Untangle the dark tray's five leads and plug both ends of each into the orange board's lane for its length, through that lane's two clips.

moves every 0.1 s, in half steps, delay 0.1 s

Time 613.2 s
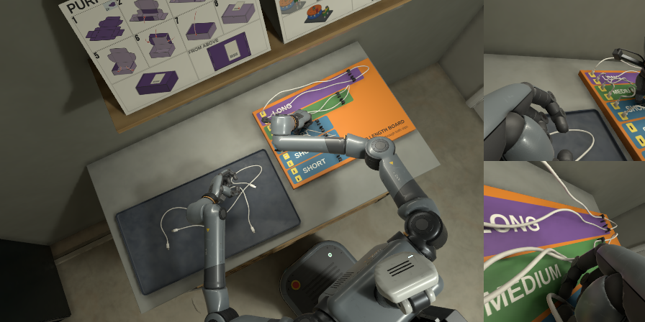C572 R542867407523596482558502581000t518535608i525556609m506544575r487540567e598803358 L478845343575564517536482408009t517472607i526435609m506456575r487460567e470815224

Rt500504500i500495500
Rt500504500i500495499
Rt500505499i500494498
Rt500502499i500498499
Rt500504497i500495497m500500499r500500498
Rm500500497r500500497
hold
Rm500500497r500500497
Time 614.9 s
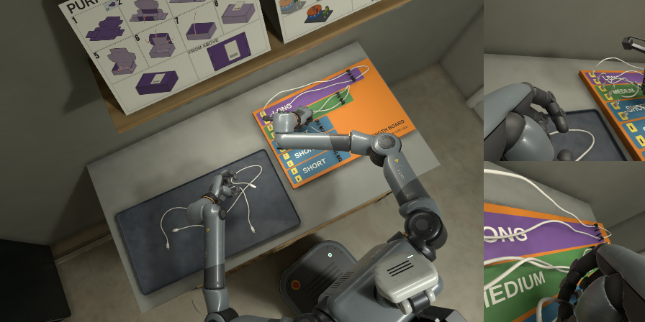C572 R543858408523596484552502586000t518538608i524551609m506544565r487541558e603799360 L477845342575564517536482408009t517472607i526435609m506456575r487460567e470815224

R531482509501448506500t500506497i499494496r500501499
R533496508500446508500t500507497i499493496m500500499
R535506508500446508500t501508496r500501499
R533510508503448507500i500492495
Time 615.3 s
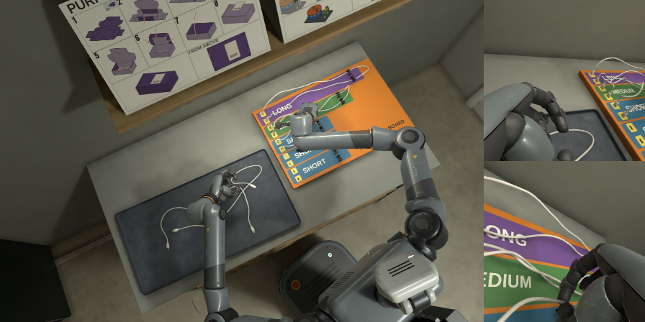C572 R549854410523597494516503599000t518538608i524551609m506545564r487542557e621794363 L478845343575564517536482408009t517472607i526435609m506456575r487460567e470815224

R527518506501460506500
R521526505499474504500
R512534503500488502500e517500496
R504538501
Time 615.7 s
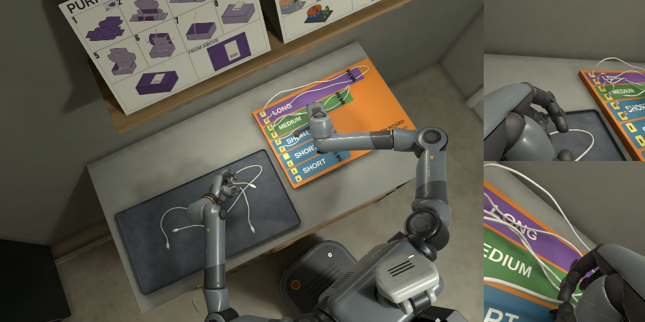C572 R555857412520598501485502599000t518538607i524551609m506545563r486543556e636792361 L478844342575564517536482408009t517472607i526435609m506456575r487460567e470815224

R502524500
R502510500
hold
hold
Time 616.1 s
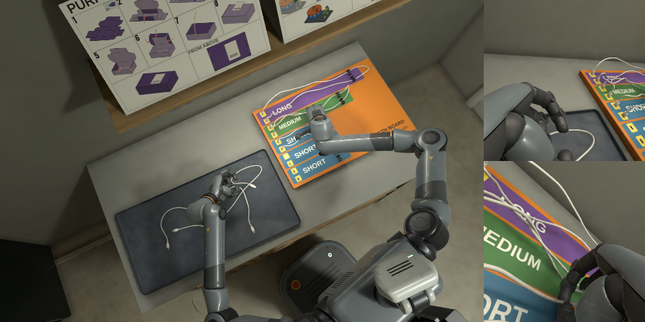C572 R555863412519598502484502599000t518538607i524551609m506545563r486543556e636793361 L477845343575564517536482408009t517472607i526435609m506456575r487460567e470815223

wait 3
R502500500
hold
hold
R498486501498488508500
R493472503496476518500
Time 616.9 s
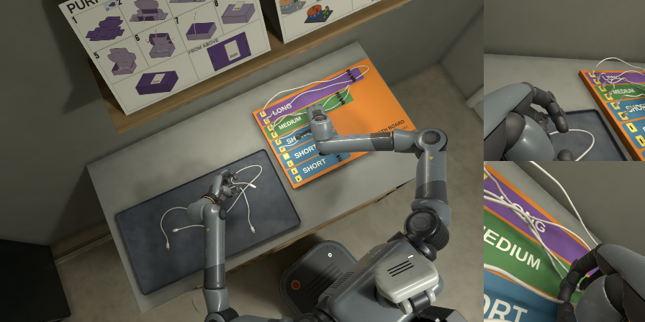C572 R555863412518598501482502598000t518538607i524551609m506545563r486543556e636793361 L477845343575564517536482408009t517472607i526435609m506456575r487460567e470815223

R491458502492466525500
R489450502489460528500
R487444501490462526500
R485440501489466522500
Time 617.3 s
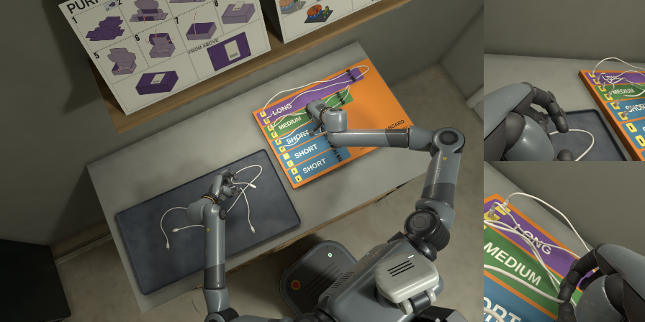C572 R553854412501600498458502591000t518538607i524551609m506545563r486543556e645787359 L478844343575564517536482408009t517472607i526435609m506456575r487460567e470815224

R486444499490472518500
R488454499492478515500
R494474501496486509500
hold
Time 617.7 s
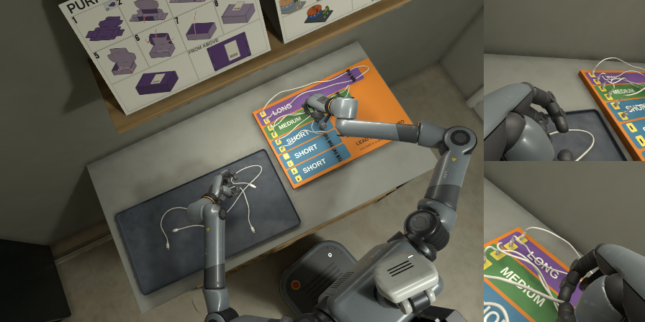C572 R549843412489599491441501581000t518538607i524551609m506545563r486543556e650780357 L477845343575564517536482408009t517472607i526435609m506456575r487460567e470815224

hold
hold
R508516500503504495500
R516532500507508489500
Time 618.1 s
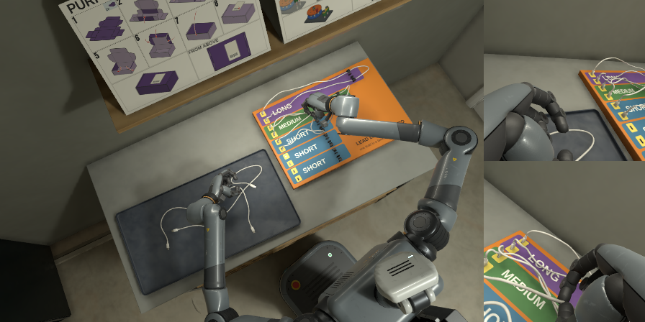C572 R549843413489599491440500580000t518538607i524551609m506545563r486543556e650780357 L477845343575564517536482408009t517472607i526435609m506456575r487460567e470815223

R516540500509508488500
R516540502510508486500e493510503
R512538501510510486500
R509536498509512488500
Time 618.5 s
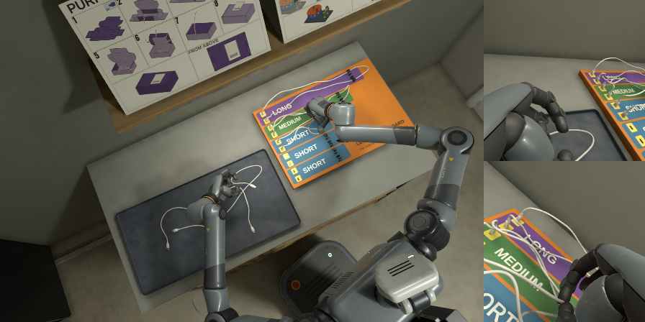C572 R554852413499600498446501584000t518538607i524551609m506545563r486543556e649783358 L478845343575564517536482408009t517472607i526435609m506456575r487460567e470815223

R509538496507512487500
R507536496507514487500
R505534497507514487500
R503530497507512489500
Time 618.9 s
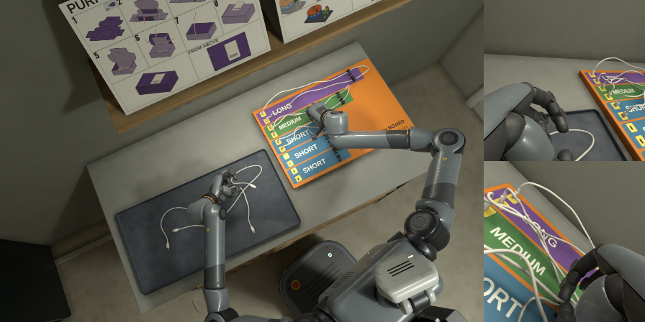C572 R555860412509600503455501589000t518538607i524551609m506545563r486543556e646787359 L478845343575564517536482408009t517472607i526435609m506456575r487460567e470815224

R501518496
hold
hold
R498478501496510507500
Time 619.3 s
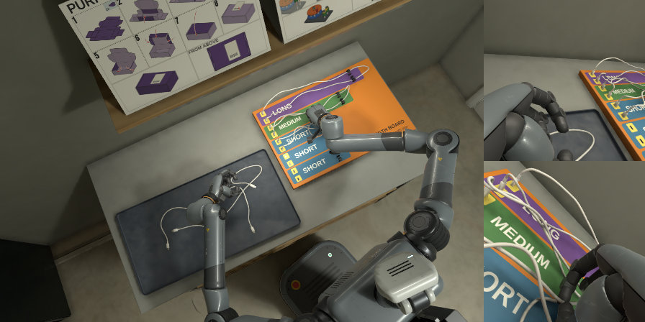C572 R556863412513599505458501591000t518538607i524551609m506545563r486543556e643791359 L477845343575564517536482408009t517472607i526435609m506456575r487460567e470815224

R491456502495520513500
R487446501494524517500
R486446499494526517500
R486448499498536510500
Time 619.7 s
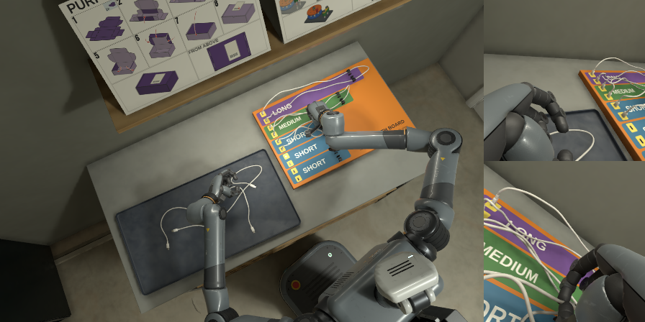C572 R553854412503600500472501596000t518538607i524551609m506545563r486543556e644789359 L477845343575564517536482408009t517472607i526435609m506456575r487460567e470815224

R482452498500544502500e462496514
R478458497498548500500e449496517
R476464496500552498500e441506515
R472482495500552498500
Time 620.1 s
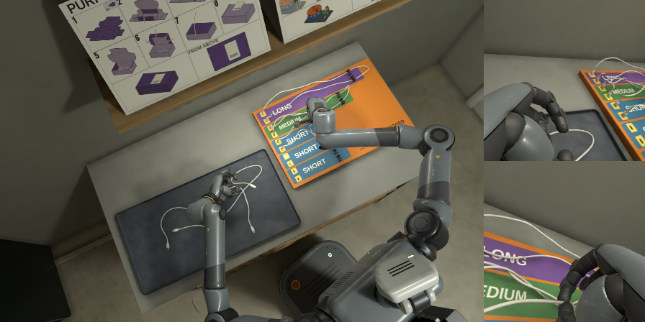C572 R549844411500600498506502600000t518538607i524551609m506545563r486543556e638788362 L478845343575564517536482408009t517472607i526435609m506456575r487460567e470815224

R468504495500552498500
R467522492500550498500
R467530492500546500500
R473526494500538500500
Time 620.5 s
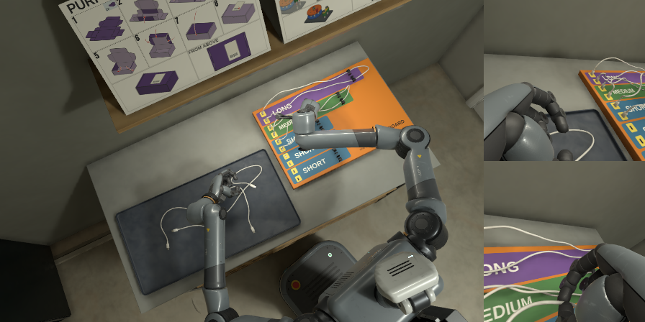C572 R542846410500600498543502590000t518538607i524551609m506545563r486543556e621793363 L478845343575564517536482408009t517472607i526435609m506456575r487460567e470815223

R482518496500526498500
R492510498500514500500
hold
hold
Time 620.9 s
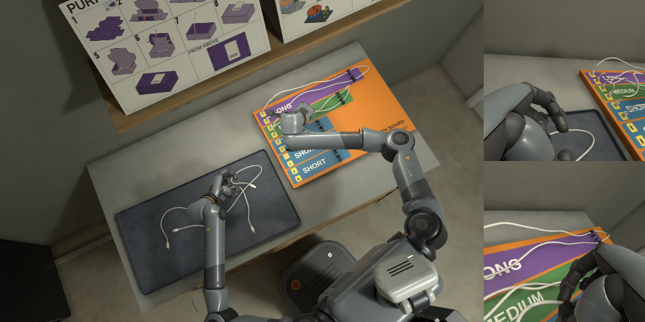C572 R539849409500600498558502581000t518538607i524550609m506545563r486543556e611797362 L477845343575564517536482408009t517472607i526435609m506456575r487460567e470815223

hold
R497520497500494500500
R493540496500488500500e500508498
R491548496500486500500e499510498
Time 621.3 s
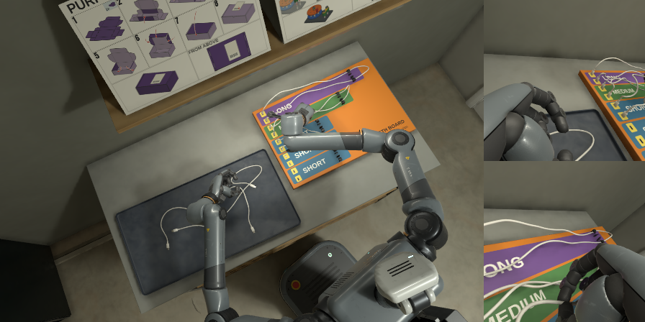C572 R538853409500600498556502583000t518538607i524550609m506545563r486543556e611798362 L478845342575564517536482408009t517472607i526435609m506456575r487460567e470815224

R491546496500486500500
R493546494500488500500
R493538496502490500500
R497524497
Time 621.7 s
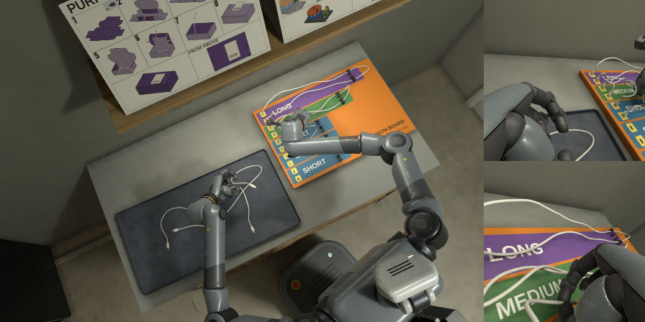C572 R537863408501600498548502588000t518538607i524550609m506545563r486543556e611800361 L478845343575564517536482408009t517472607i526435609m506456575r487460567e470815224

R500508500500498502500
R500498500
R500498500500500500500
hold
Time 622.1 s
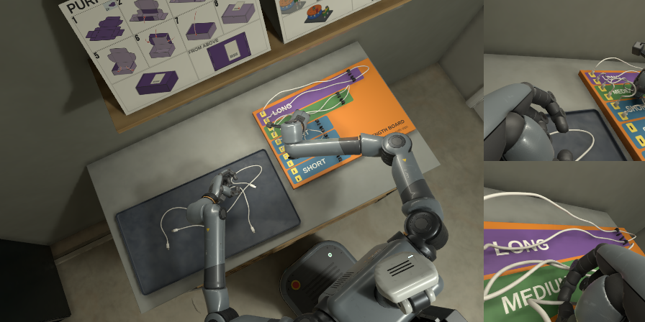C572 R536865408500600498546502589000t518538607i524550609m506545563r486543556e611802361 L478845343575564517536482408009t517472607i526435609m506456575r487460567e470815224

hold
Rt500503498i500498497m500500502r500499502
Rt500495500i501507500m500500506r500499505
Rt499490501i501513501m500499510r500497507
Rt499489501i501514501r500498507
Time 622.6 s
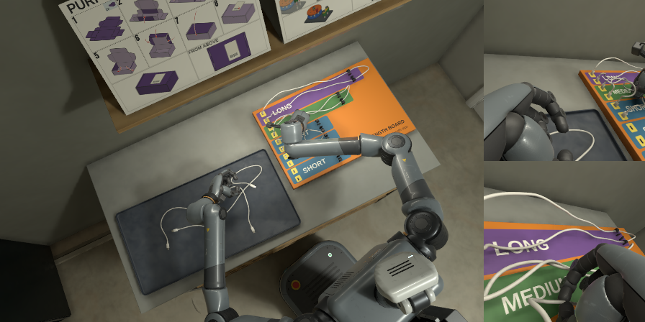C572 R536865408500600498546502589000t518538606i524552608m506544566r487542558e611802361 L478845343575564517536482408009t517472607i526435609m506456575r487460567e470815224

Rm500500506r500499505
Rt500497500i500503500r500500504
hold
hold
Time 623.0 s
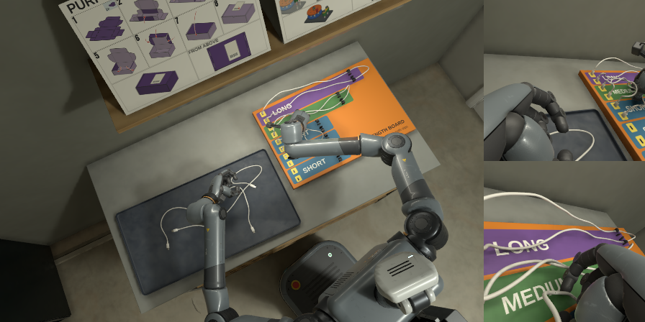C572 R536865408500600498546502589010t517528607i526565609m506544574r487540566e611802361 L478845343575564517536482408009t517472607i526435609m506456575r487460567e470815224

hold
R500478500
R501456502
R503448503
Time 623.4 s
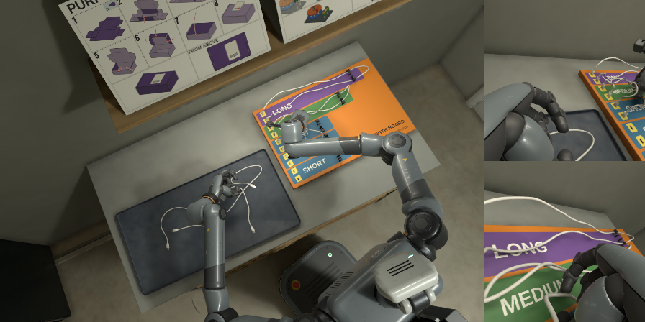C572 R536861408500600498546502589010t517528607i526565609m506544575r487540567e611801361 L477845343575564517536482408009t517472607i526435609m506456575r487460567e470815224

R506448499500498500500
R519446496500488500500e535470510
R533444491500478500500e559464510
R549440485500470500500e579460506
